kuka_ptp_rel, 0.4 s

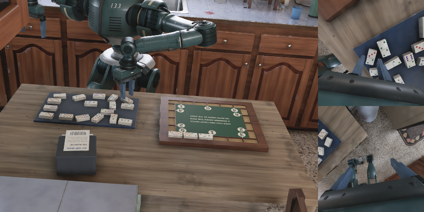R joints 120 53 -97 119 -66 97 -114, 364 -203 1063, 0 0 -100, 0 -100 0, 110. L joints 110 69 -118 130 -90 79 135, 339 268 895, -1 0 -100, 97 -25 -1, 35. Torso joints 352. Base. Camera 1523 1001 1647, -78 -38 -50, -48 88 7

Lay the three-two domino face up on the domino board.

L: PTP_REL {A1 -1.95, A2 0.21, A3 -0.72, A4 -0.07, A5 -2.16, A6 -1.99, A7 0.10}
